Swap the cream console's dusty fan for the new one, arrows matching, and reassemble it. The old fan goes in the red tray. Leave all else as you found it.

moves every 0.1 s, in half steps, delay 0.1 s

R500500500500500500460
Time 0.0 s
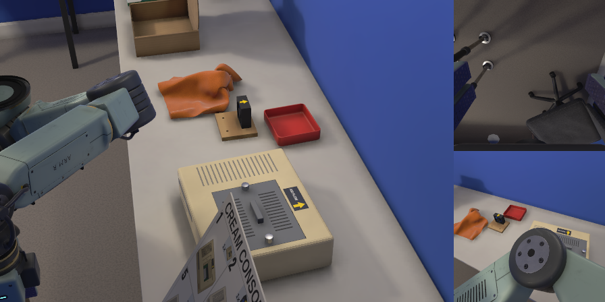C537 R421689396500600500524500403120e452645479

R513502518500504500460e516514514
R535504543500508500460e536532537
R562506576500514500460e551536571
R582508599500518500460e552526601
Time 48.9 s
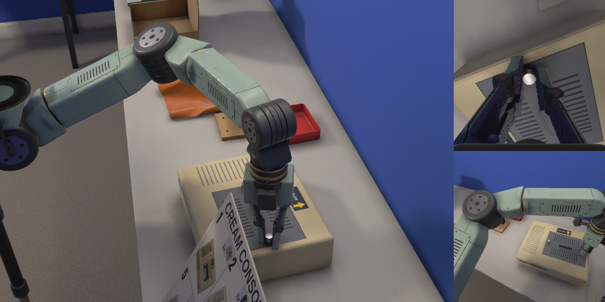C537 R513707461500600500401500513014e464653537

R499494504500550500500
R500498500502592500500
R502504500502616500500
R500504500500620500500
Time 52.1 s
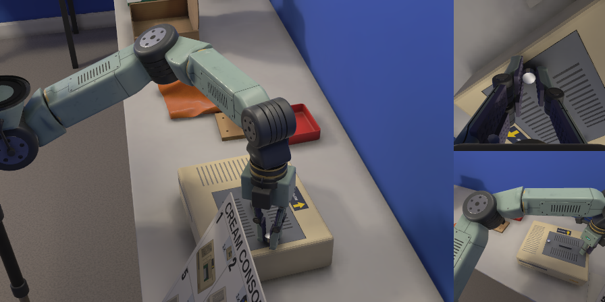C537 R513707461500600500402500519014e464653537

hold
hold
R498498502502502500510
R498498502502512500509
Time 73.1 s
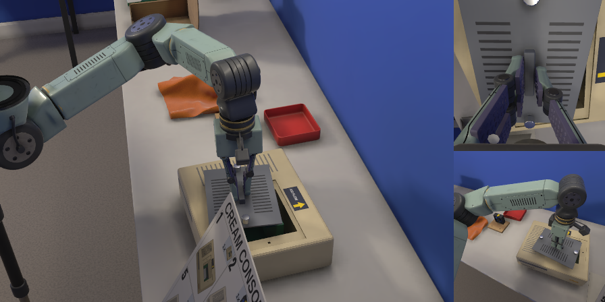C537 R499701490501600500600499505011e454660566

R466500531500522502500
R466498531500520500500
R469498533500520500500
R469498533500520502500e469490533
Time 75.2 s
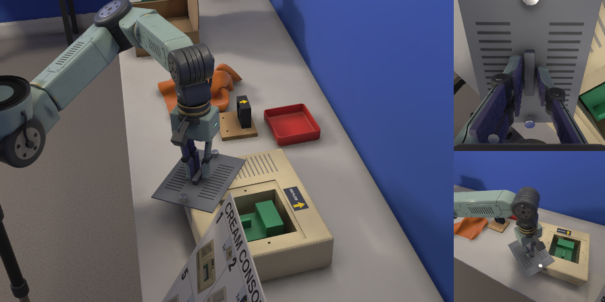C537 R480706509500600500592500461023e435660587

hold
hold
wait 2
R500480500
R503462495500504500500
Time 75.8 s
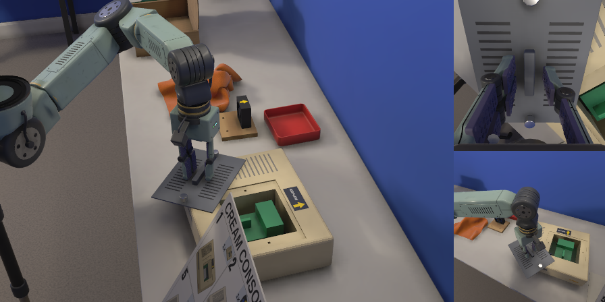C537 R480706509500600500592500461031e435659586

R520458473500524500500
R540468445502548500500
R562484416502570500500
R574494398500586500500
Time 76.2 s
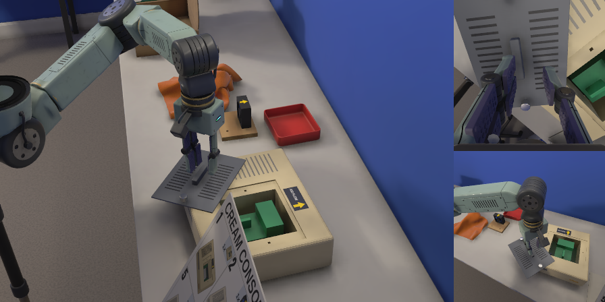C537 R485698502500600500581500441031e445658576

R575502396500588500500
R570506403500584498500
R548520430500558498500
R527532464500532498500e518506471
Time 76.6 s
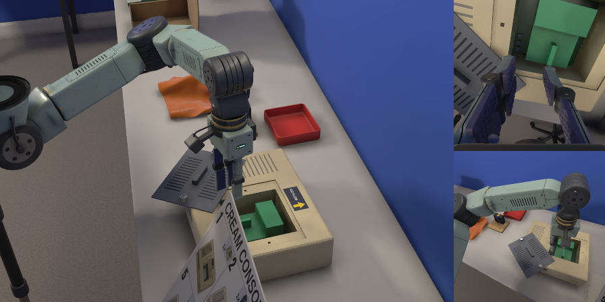C537 R500699481499600500534501406031e460662557

R511524490e501496496
hold
hold
R500526500
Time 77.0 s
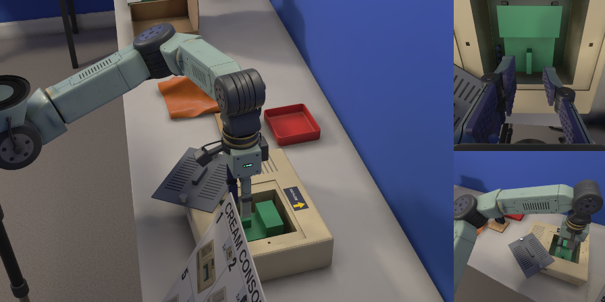C537 R502702479500600501526501404031e460661556

R500552500
R498564502
R498552502
R498530500
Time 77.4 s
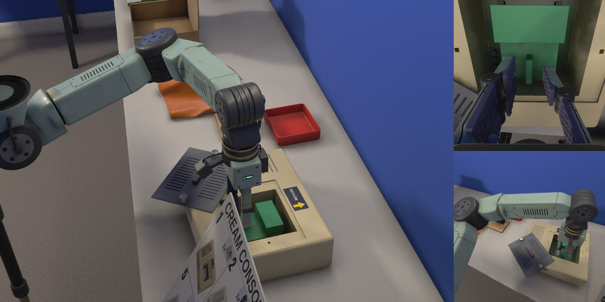C537 R502712479500600500527500404031e461667558

R500512500
hold
R500500500500500500468
hold
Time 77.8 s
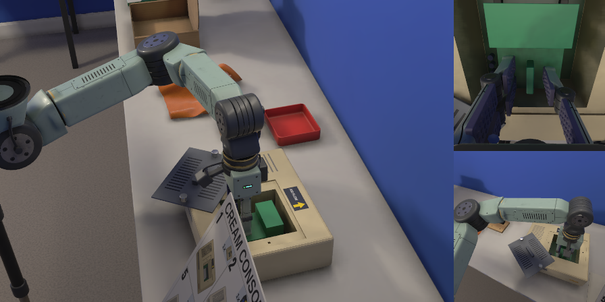C537 R502715479500600500527500404031e461667558

hold
hold
hold
hold
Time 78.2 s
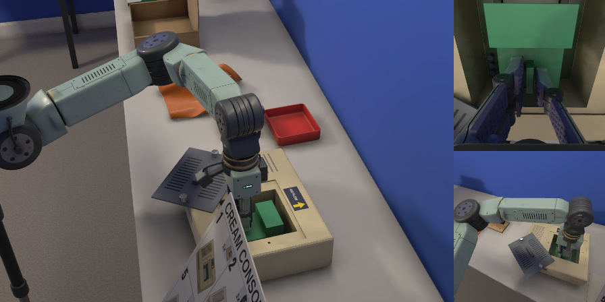C537 R502715479500600500527500404008e461667558

hold
hold
R500494500
R500472500
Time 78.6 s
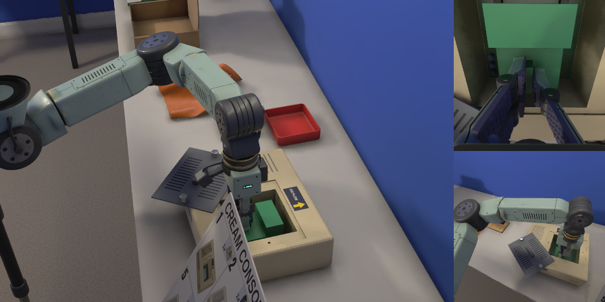C537 R502715479500600500527500404007e461667558

R500446500
R500426500
R500420500
R500430500
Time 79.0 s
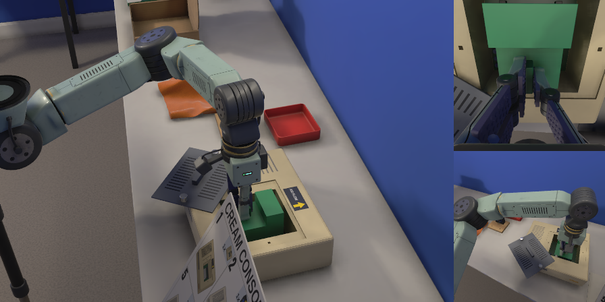C537 R501703479500600500527500404007e460661556

R500448500
R502472500
hold
R500500500
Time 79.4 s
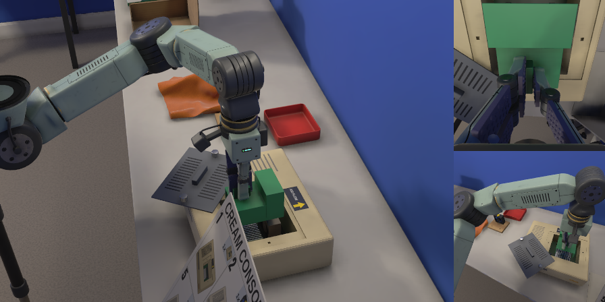C537 R502694479500600500527500404007e460657555

hold
R500498500
R500488500
R499476506
R494468541
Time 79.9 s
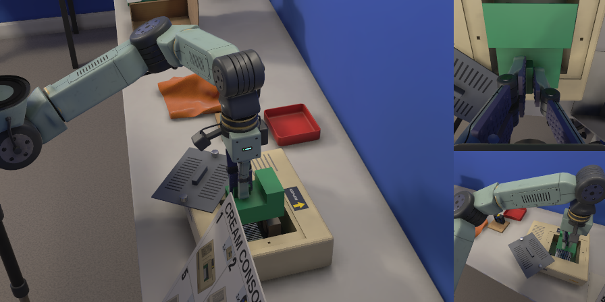C537 R502693479500600500527500404007e459656555

R490470582
R484482620
R480494638e428498600
R479500645e414490598
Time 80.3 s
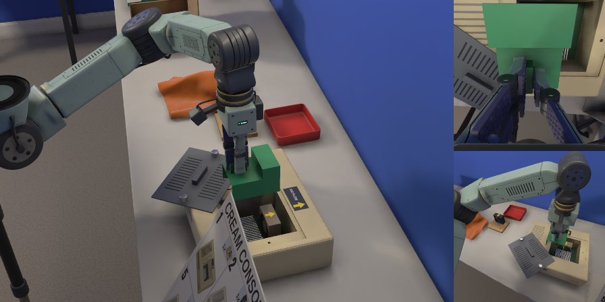C537 R499688497501600500527500404007e449656571

R481500646e414500588
R480498651e411502580
R479502647e407494567
R481510640e412500558
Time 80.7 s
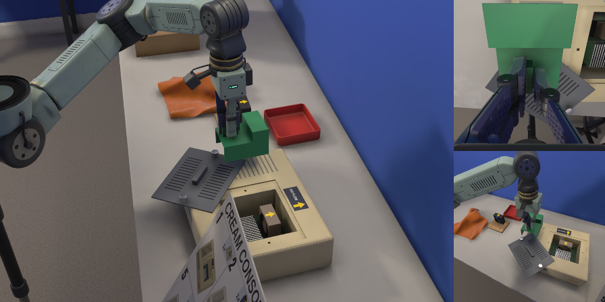C537 R496688527500600500527500404007e430655588

R483530628e425520552
R491576578e447524538
R497618531e468528527
R500618502e490534516
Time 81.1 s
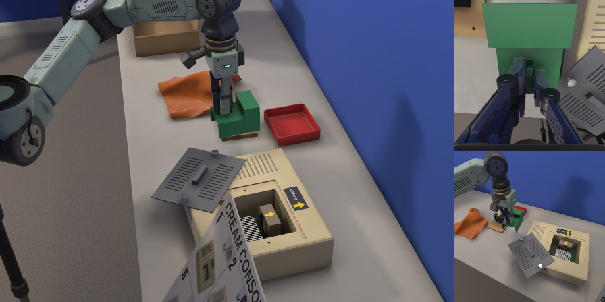C537 R493698549500600500527500404007e419660596

R499598496e498538512
R500564498
R500538500
R500516500
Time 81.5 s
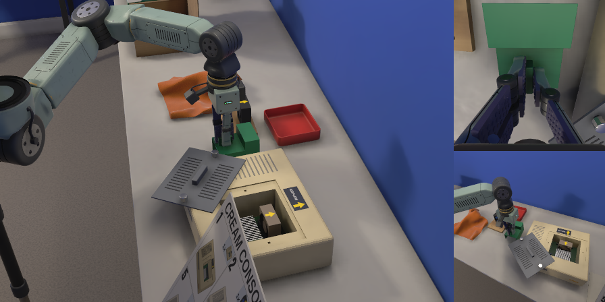C537 R493716549500600500527500404007e418666598

R500506500
hold
hold
R500500500500500500524
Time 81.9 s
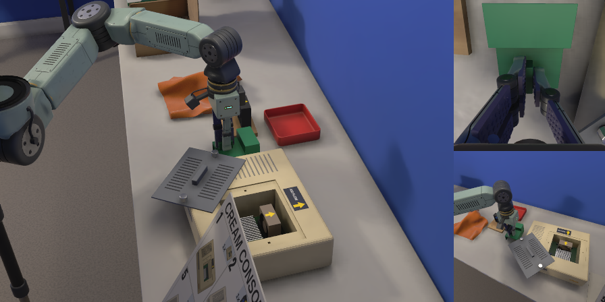C537 R493718549500600500527500404007e418666599

hold
hold
hold
hold
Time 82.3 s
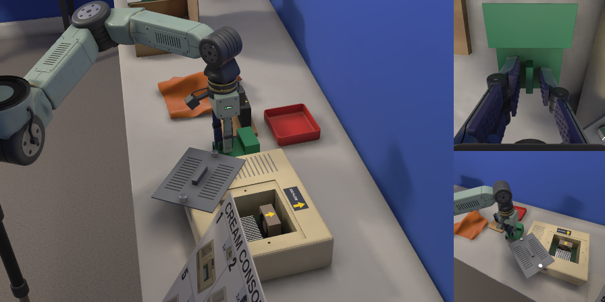C537 R493718549500600500527500404031e418666599

hold
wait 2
R500476500
R500450500
R500424500
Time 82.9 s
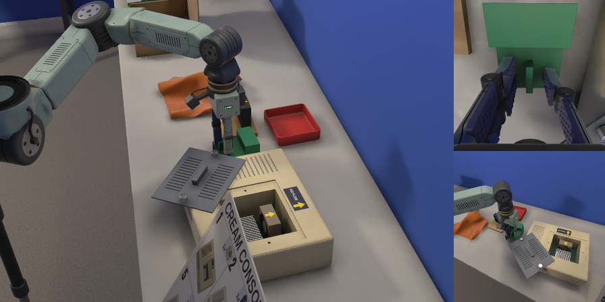C537 R493715549500600500527500404031e418664598

R503420491500500500540
R516436457500500500540
R528458417500500500540
R540482387500500500537
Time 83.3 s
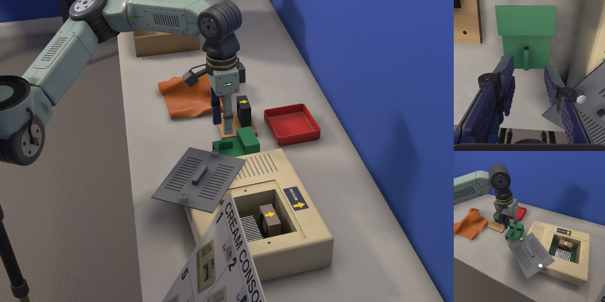C537 R495700543500600500527500404042e424657593

R542494378500500500500
R542500376
R544502374
R544504374
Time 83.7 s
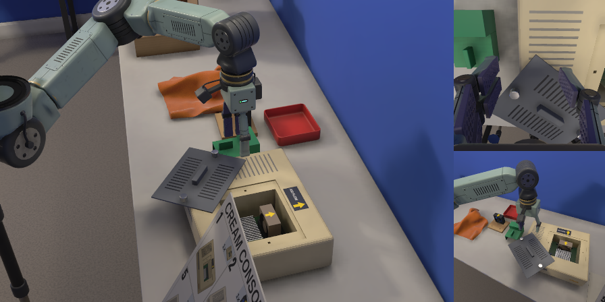C537 R503699518500600500527500404075e442654578

R542504376e572490410
R542508376e567494407
R540510387e557500411
R529512413
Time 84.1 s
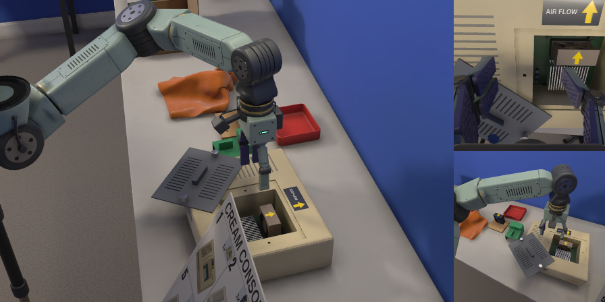C537 R511700493499600501527501404075e456653559

R520510442
R510504474
R505502491
hold
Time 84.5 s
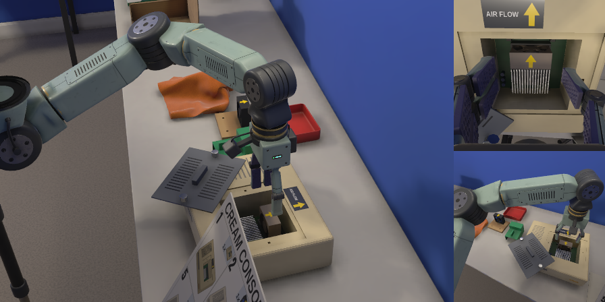C537 R515701482500600500527500404075e459654552

hold
hold
hold
R500520502
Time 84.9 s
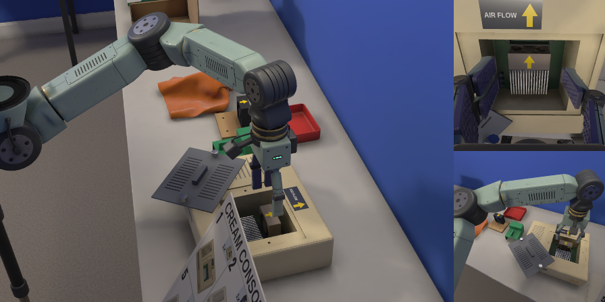C537 R515702482500600500527500404075e459654552

R500540502
R500550500
R500548498
R500544500
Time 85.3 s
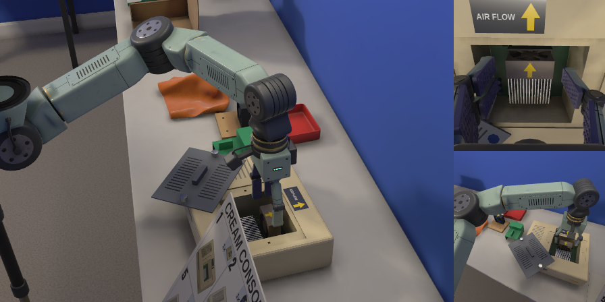C537 R515711482500600500527500404075e460658554

R500538500
R500522500
R500508500
hold
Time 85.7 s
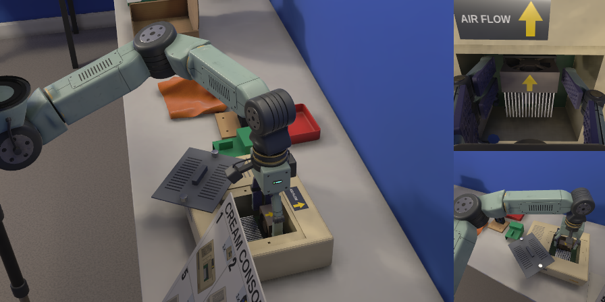C537 R515716482500600500527500404075e461660554

R500500500500500500475
hold
hold
hold
hold
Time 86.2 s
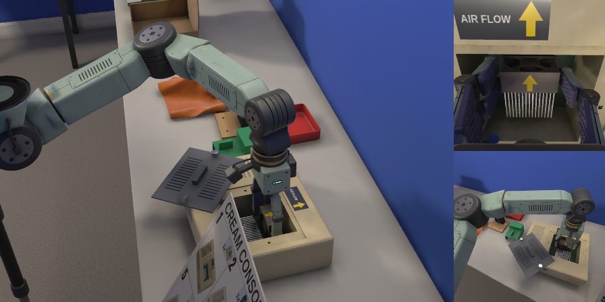C537 R515716482500600500527500404060e461660554

hold
hold
hold
R500496500
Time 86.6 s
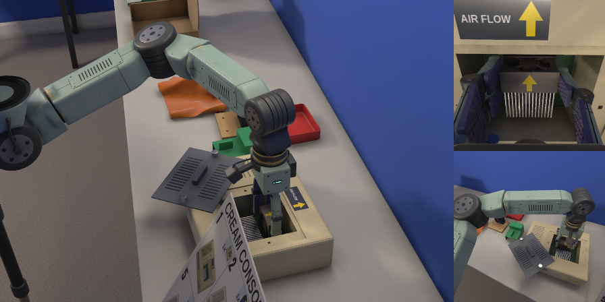C537 R515716482500600500527500404059e461660554

R500474500
R500446500
R500424500
R500420500
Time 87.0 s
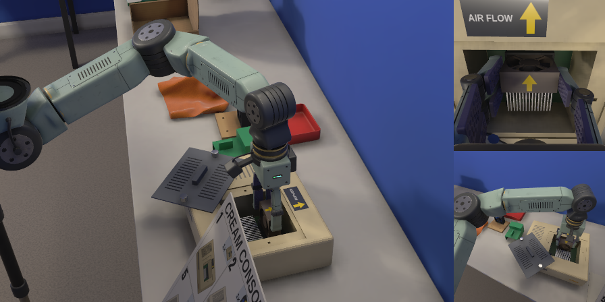C537 R515708482500600500527500404059e460656553

R500432500
R500448500
R500472500
R500490500
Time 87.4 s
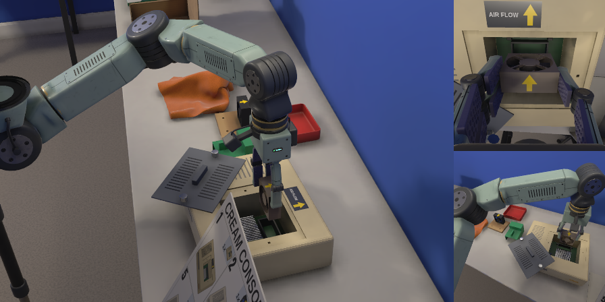C537 R515696482500600500527500404059e459652551

hold
hold
R505498532
R510496567
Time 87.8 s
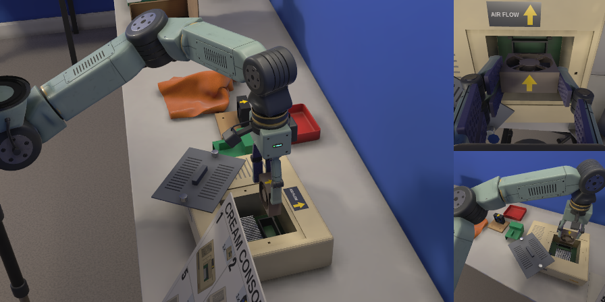C537 R515695484500600500526500404059e458652552

R516498605498502500500
R519500625
R521500638500502500500
R519498639502502502500
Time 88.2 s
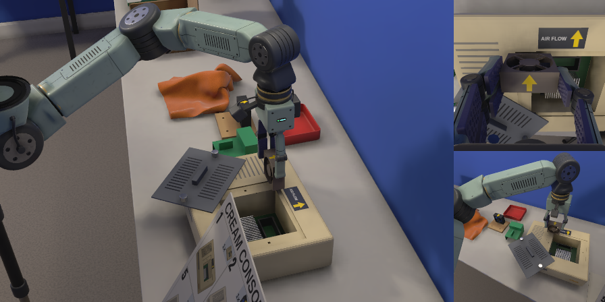C537 R519695508500600499525499403059e452654565

R519500639502502502500e461504552
R518500637502502500500
R521504638502502500500
R521510638
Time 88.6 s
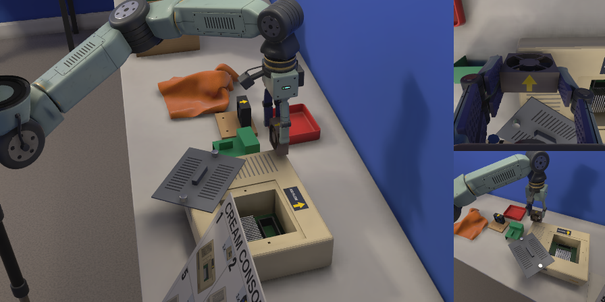C537 R523695536500600500524500403059e445655575

R520520636500502500500
R518528635
R517538627502502500500
R518544619502502500500
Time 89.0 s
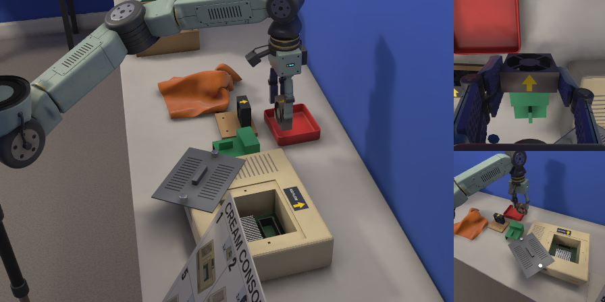C537 R528700564499600499522499403059e442660581

R514538591
R509526563
R504512530
hold
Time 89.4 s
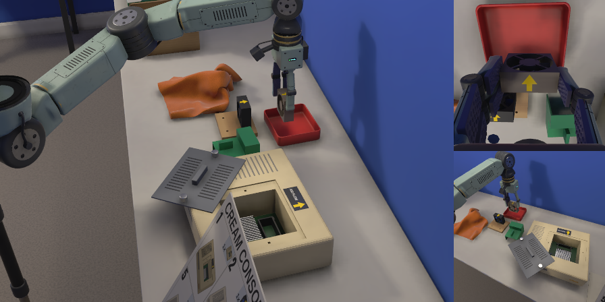C537 R530706578499600499522500402059e442664582

hold
hold
hold
hold
R502518500
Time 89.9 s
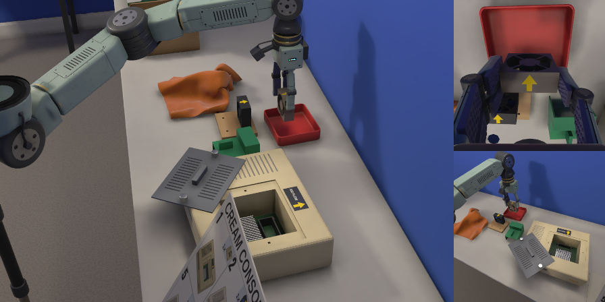C537 R530706578500600500522500402059e442664582

R502538500
R500544500
R500538500
R500530500
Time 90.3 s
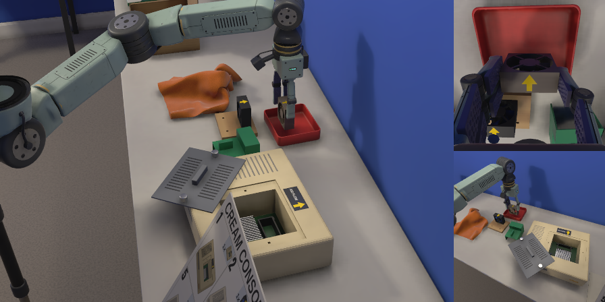C537 R530714578500600500522500402059e441667584

R500528498
R500518500
hold
hold
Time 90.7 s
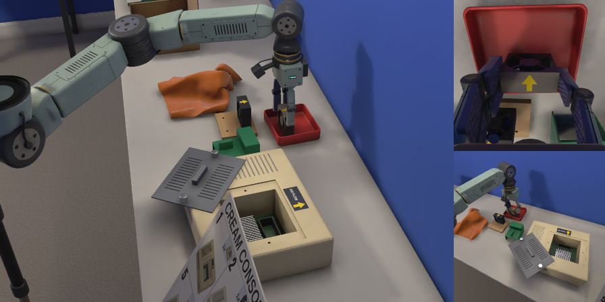C537 R530718578500600500522500402059e441669585

R500500500500502500516
hold
hold
hold
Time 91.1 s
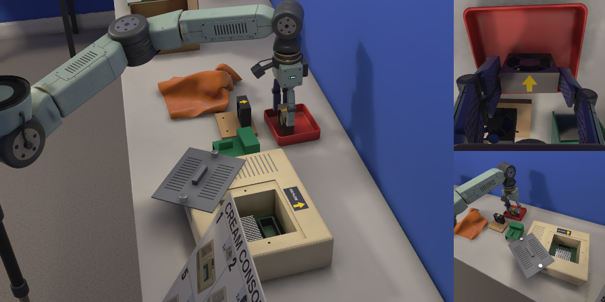C537 R530718578500600500521500402072e441669585

hold
hold
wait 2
R500466500
R494436501
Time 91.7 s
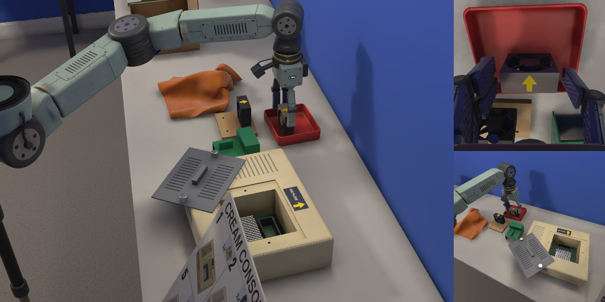C537 R530716578499600500521500402075e441668585

R461428510
R425450523500504500500
R404472535500506500500
R403484531500506500500
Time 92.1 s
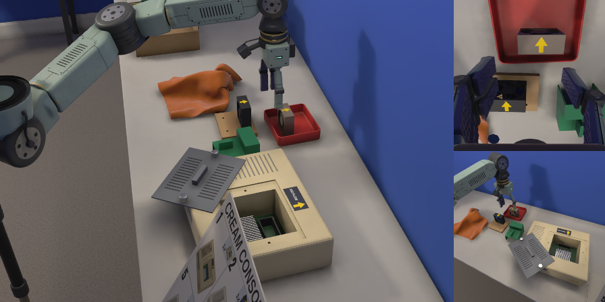C537 R518704582501600500519500402075e430662591

R421492524
R446494516498504502500
R473500508
hold
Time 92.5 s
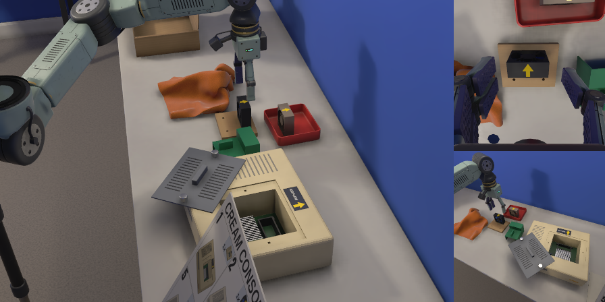C537 R506703586500600500516500401075e418662597

hold
hold
R496504499500498500500
R492512499500494500500
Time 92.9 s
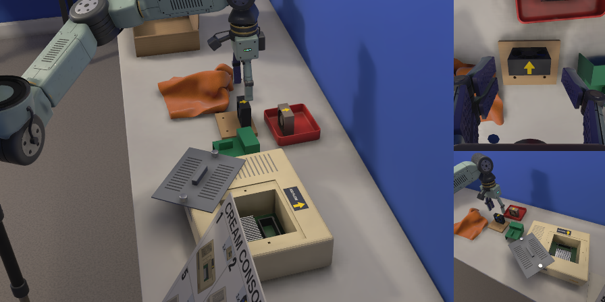C537 R505703586500600500516500401075e418662597

R492532499
R496550501
R500556500
R500548500
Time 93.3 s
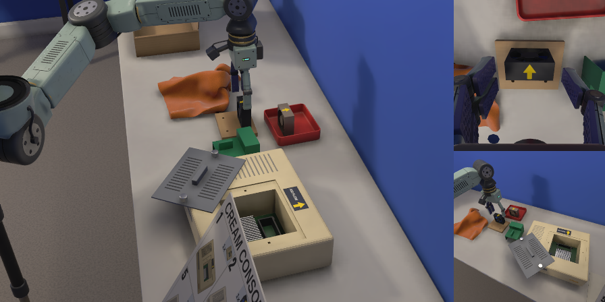C537 R504711586500600500519500402075e416664599

R500528500
R500512500
hold
R500500500500500500475
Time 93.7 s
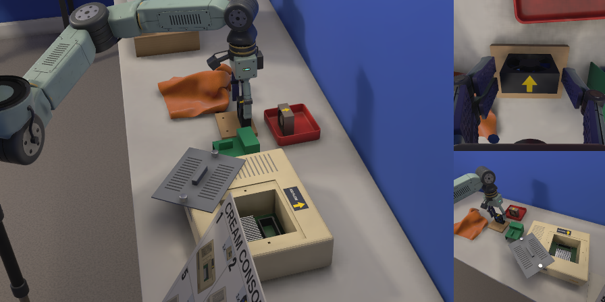C537 R504716586500600500519500402075e416668600

hold
hold
hold
hold
